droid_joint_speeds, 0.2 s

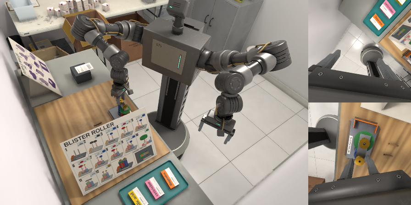R joints 116 18 -115 124 -63 12 -77, 423 -132 147, 0 0 -100, 100 1 0, 36. L joints -29 140 31 103 -69 39 137, 479 415 315, 0 0 -100, 0 -100 0, 110. Torso joints 733. Base. Camera 1083 397 1090, -60 -28 -75, -50 86 8

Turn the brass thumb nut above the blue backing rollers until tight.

[0.04, -0.01, -0.05, 0.00, 0.05, 0.01, -1.96, 0.67, 0.00, 0.00, 0.00, 0.00, 0.00, 0.00, 0.00, 0.00, 0.000, 0.000, 0.000, 0.00]
